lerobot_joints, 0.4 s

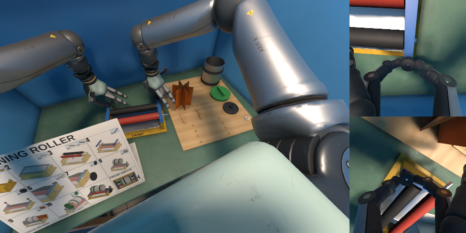R joints 113 20 -127 83 -66 25 -54, 602 -170 921, -3 -3 -100, -91 -42 4, 23, tips 0 -23 145, 23 97 134, 0 18 146, -23 97 134. L joints 102 4 -118 51 -74 30 32, 670 79 920, -2 -6 -100, 29 96 -6, 21, tips 0 21 144, 23 -96 135, 0 -18 146, -23 -97 134. Torso joints 696. Base. Head -27 54. Camera 122 -34 1413, 53 -27 -81, -45 -89 0
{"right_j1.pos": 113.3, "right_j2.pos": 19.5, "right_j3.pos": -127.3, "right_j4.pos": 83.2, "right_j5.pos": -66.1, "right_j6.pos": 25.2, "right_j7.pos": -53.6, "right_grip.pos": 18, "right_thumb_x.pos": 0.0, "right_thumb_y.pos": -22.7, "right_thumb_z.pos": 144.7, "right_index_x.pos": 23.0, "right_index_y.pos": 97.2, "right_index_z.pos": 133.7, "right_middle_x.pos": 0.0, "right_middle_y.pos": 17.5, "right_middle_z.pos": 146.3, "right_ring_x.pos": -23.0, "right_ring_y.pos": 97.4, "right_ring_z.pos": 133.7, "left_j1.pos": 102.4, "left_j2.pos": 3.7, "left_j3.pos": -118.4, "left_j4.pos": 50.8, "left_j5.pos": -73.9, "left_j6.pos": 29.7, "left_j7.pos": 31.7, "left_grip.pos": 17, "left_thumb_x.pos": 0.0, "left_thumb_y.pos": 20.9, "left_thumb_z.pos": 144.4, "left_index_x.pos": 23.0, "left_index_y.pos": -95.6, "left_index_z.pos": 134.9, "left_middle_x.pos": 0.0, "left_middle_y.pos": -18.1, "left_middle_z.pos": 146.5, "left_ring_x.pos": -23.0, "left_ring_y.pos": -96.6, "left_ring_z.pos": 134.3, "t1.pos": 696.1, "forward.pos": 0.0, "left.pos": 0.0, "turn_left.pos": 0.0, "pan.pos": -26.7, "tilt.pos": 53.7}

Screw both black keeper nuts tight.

{"right_j1.pos": 109.6, "right_j2.pos": 21.5, "right_j3.pos": -121.0, "right_j4.pos": 80.9, "right_j5.pos": -71.4, "right_j6.pos": 23.0, "right_j7.pos": -24.2, "right_grip.pos": 6, "right_thumb_x.pos": 0.0, "right_thumb_y.pos": -15.7, "right_thumb_z.pos": 142.7, "right_index_x.pos": 23.0, "right_index_y.pos": 89.3, "right_index_z.pos": 139.5, "right_middle_x.pos": 0.0, "right_middle_y.pos": 8.4, "right_middle_z.pos": 143.4, "right_ring_x.pos": -23.0, "right_ring_y.pos": 90.1, "right_ring_z.pos": 139.8, "left_j1.pos": 105.3, "left_j2.pos": -0.5, "left_j3.pos": -130.1, "left_j4.pos": 49.8, "left_j5.pos": -67.3, "left_j6.pos": 40.4, "left_j7.pos": 2.4, "left_grip.pos": 5, "left_thumb_x.pos": 0.0, "left_thumb_y.pos": 8.4, "left_thumb_z.pos": 139.8, "left_index_x.pos": 23.0, "left_index_y.pos": -88.6, "left_index_z.pos": 139.9, "left_middle_x.pos": 0.0, "left_middle_y.pos": 1.5, "left_middle_z.pos": 138.1, "left_ring_x.pos": -23.0, "left_ring_y.pos": -89.6, "left_ring_z.pos": 139.3, "t1.pos": 697.6, "forward.pos": 0.0, "left.pos": -0.1, "turn_left.pos": 0.0, "pan.pos": -26.7, "tilt.pos": 53.7}
